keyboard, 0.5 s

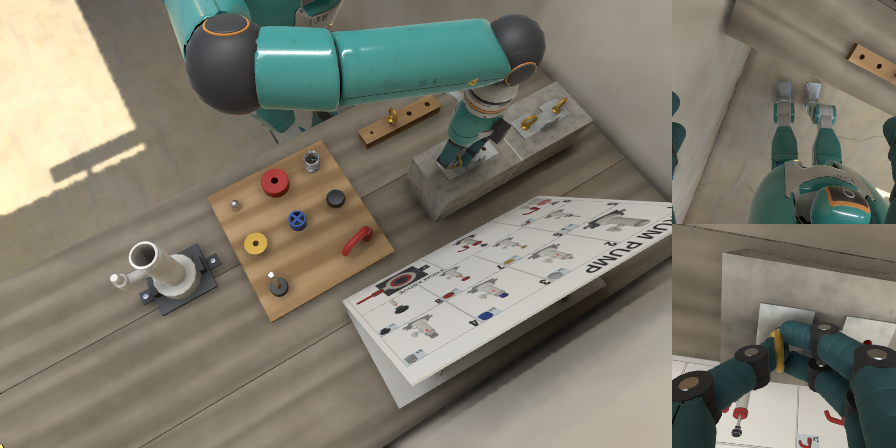R 190 594 343, 1 100 1, 74 -1 67, 0, tips 0 -6 144, 12 5 145, -12 5 146. L 273 391 653, 0 100 0, -61 0 -80, 126, tips 0 75 145, 12 -74 147, -12 -74 147. Camera 1568, -1 93 36, 100 1 0

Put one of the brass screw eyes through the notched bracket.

R> s2 e58
